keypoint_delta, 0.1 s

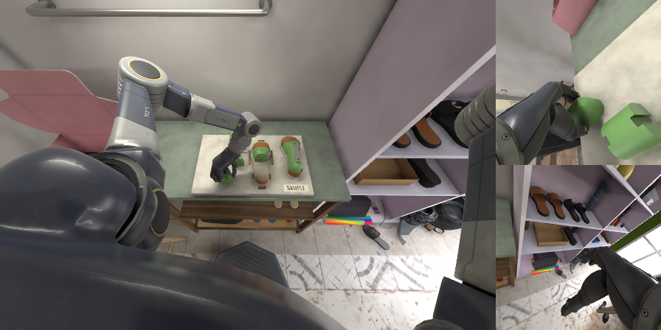R 504 320 -16, 0 100 10, 72 -7 69, 96, tips 15 -12 123, 21 106 124, 4 106 125, -13 107 122, -28 104 102. L -88 589 319, 10 94 -33, 96 0 28, 42, tips 15 -18 124, 24 -76 125, 6 -75 125, -10 -40 63, -21 -39 56. Base. Head 23 57. Camera 648, 0 84 54, 100 0 0

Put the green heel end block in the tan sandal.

R500500500500500500500500500 L508474502478500489505499506t502469491i498518496m500517495r500500498l500500498 B500500500 E500500
